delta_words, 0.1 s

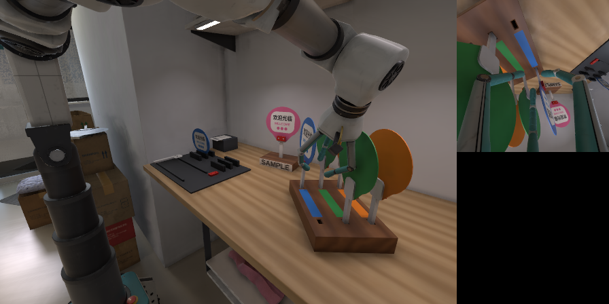R 234 221 527, 3 82 57, -55 -46 70, 44, tips 0 -28 199, 24 14 200, -25 15 200. Base. Camera 1209, -1 31 95, 100 4 0

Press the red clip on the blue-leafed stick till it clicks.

R right 3 down 11 away 55 tipaway 3 cw 1 tipleft 3 close 1t500500500i500500500m501499499 B500500500
